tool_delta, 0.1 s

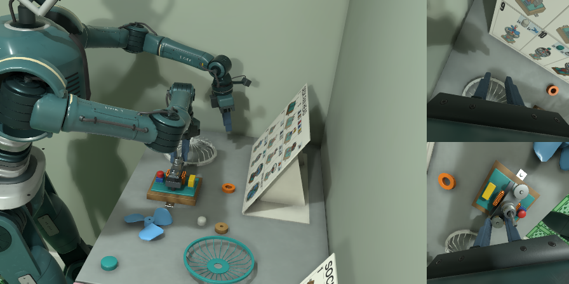R -40 789 1389, 1 100 -1, -78 0 -63, 28. L 108 770 1604, 21 98 3, 16 0 -99, 32. Base. Camera 882, 4 46 89, 100 -8 0

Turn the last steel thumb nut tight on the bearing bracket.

R500500500500500504490 L500500500 B500500500
